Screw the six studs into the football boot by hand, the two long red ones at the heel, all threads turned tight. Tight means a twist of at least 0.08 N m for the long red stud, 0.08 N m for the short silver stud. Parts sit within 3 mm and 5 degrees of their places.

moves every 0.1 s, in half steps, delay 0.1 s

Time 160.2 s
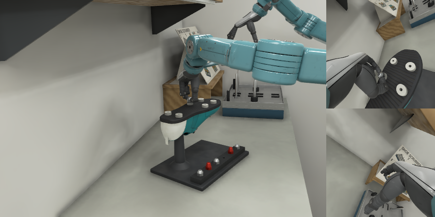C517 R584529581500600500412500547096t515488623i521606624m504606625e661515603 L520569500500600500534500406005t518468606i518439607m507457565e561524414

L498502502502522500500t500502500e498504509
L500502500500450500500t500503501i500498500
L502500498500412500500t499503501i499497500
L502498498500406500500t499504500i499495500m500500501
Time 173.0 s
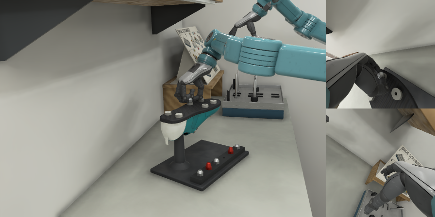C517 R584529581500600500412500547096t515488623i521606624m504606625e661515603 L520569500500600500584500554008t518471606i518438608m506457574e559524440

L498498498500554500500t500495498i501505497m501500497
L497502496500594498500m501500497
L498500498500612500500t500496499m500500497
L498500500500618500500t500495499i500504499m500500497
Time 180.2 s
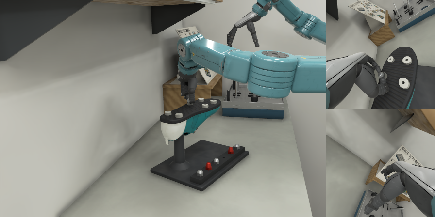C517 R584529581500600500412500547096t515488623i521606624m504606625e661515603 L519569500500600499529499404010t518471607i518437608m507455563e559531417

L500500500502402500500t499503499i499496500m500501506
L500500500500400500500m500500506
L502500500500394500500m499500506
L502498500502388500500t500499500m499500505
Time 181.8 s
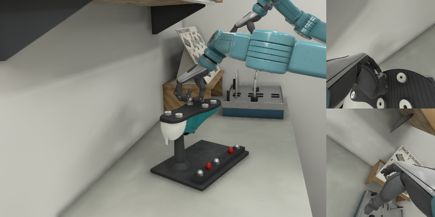C517 R584529581500600500412500547096t515488623i521606624m504606625e661515603 L520569500500600500597500474007t518470606i518438608m506457573e560520424

L496500501502608500500t500495498i501506497m500500497
L496498501502604500500m500500497
L496498501502600500500i501505498e497526496
L496500501502598500500t499498499i500502499m500500499
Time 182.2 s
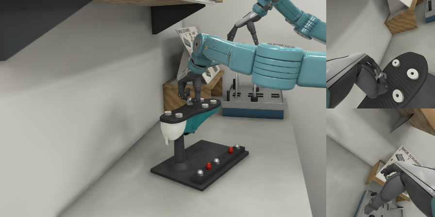C517 R584529581500600500412500547096t515488623i521606624m504606625e661515603 L520569500501600499553499415006t519469606i518438607m506457569e560527414

L496500503502594500500t500501500i500499500m500500502
L496498501502536500500t500502500
L498500500502462500500t499503501i500498500e508484476
L500500498500416500500t499503501i500497500
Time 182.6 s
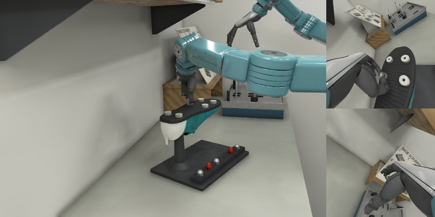C517 R584529581500600500412500547096t515488623i521606624m504606625e661515603 L519569500500600499515499401008t519470606i518437608m506457570e559531418

L502498498500404500500t499504500i500496500
L502500500500400500500t499502499i499496500m500500502
L500500500502396500500t499501499m500500503e498486521
L500498500502394502500
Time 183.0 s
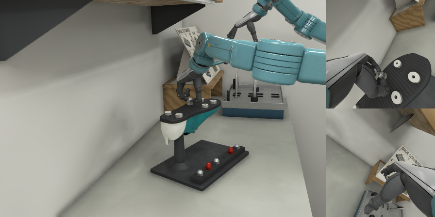C517 R584529581500600500412500547096t515488623i521606624m504606625e661515603 L520569500501600499574499433014t518474606i518433608m506457571e561524414

L502500500500388500500m500500502
L502500500500384500500t500496500i500504500
L502500500500382500500t500495500i500505500e498482600
L502500500498386500500
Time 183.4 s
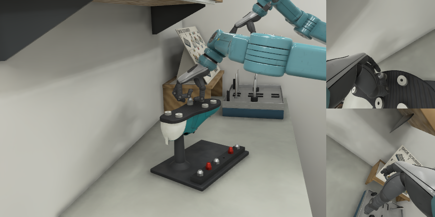C517 R584529581500600500412500547096t515488623i521606624m504606625e661515603 L520569500500600501600500506012t517472606i517434608m506457574e559522426

L504498501498400500500t500499500i500505500e510492596
L502502502498430500500t500501499i500501499e513486571
L500502500500490500500t501499498i501502498m500500498
L498500500500546498500t501496498i501503497m500500497
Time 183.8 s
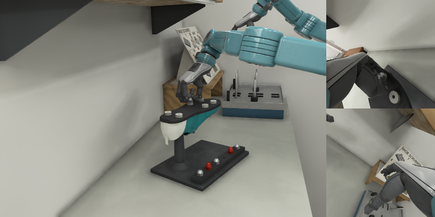C517 R584529581500600500412500547096t515488623i521606624m504606625e661515603 L520569500499600500579501561009t517471606i518437607m506457574e561519444

L498500498500582498500t501497499i501503499m500500497
L498500498500600500500t500497500i500503500m500500497
L498500498500606500500m500500497
L496502499500604500500t499497499i500504499m500500497
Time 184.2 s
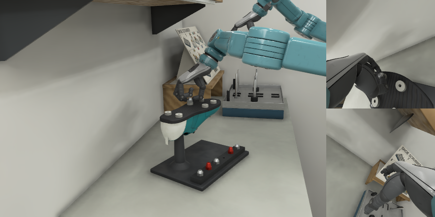C517 R584529581500600500412500547096t515488623i521606624m504606625e661515603 L520569500500600500600500506007t518469606i518438607m506457570e560519432

L496502501502590500500t499497498m500500497
L498502500502560500500t499498499i500502499m500500499
L498502500500504500500t500500499i500500499m500500501e501496496
L498502498500454498500t500501500i500499500m500500502e498486531
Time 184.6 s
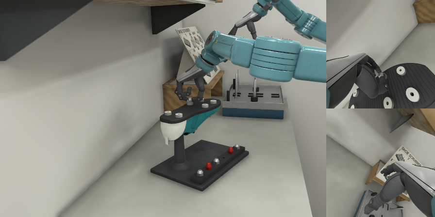C517 R584529581500600500412500547096t515488623i521606624m504606625e661515603 L520569500500600500590500455005t518468606i518439607m506457567e560523418

L500502500500418498500t500503500i500498500
L500500500500400500500t500503501i500497501e497482582
L502502500500392500500t500503501i500497500
L502500502500394500500t500500501i500503501m500500505
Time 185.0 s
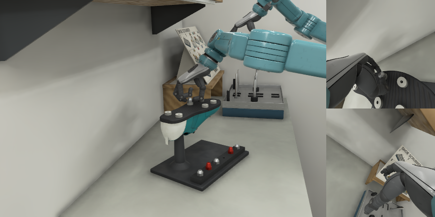C517 R584529581500600500412500547096t515488623i521606624m504606625e661515603 L520569499500600500599500512010t518471606i518437607m506457569e560520428

L502500502500410500500t500497500i500502500e508500586
L504500501498432500500t500495499i500504499m500500501e513490569
L502500500498462500500t500493497i501505497m500500497
hold
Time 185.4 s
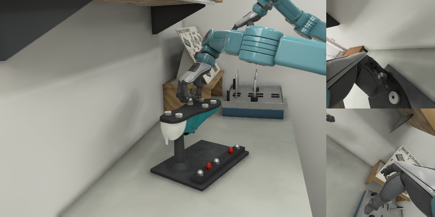C517 R584529581500600500412500547096t515488623i521606624m504606625e661515603 L521569500500600500576500565006t518469606i518439607m506457572e561519445

Lt500495498i501504498m500500497
L500500500m500500497
L500500500500502500500i501505498m500500497
L498500500500524500500t501491496i501509496m500500497
